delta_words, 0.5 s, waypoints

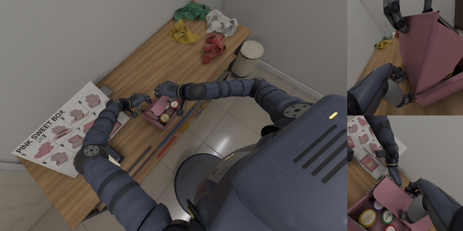R -79 717 368, -26 96 12, -86 -28 42, 41, tips 14 19 124, 21 75 125, 4 74 125, -13 75 122, -27 77 109. L -192 843 381, 20 98 -1, -55 10 -83, 40, tips 15 -19 124, 21 -74 125, 4 -74 125, -12 -75 121, -28 -77 109. Base. Camera 1749, -4 93 36, 100 4 0

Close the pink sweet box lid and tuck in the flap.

R right 20 down 27 near 13 tipaway 5 cw 1 tipleft 10 close 2t499500500i499497500m500499500l500500500 L right 5 up 1 near 2 tipaway 0 close 1t500500500i500500500m500500500r500500500l501500500 B500500500
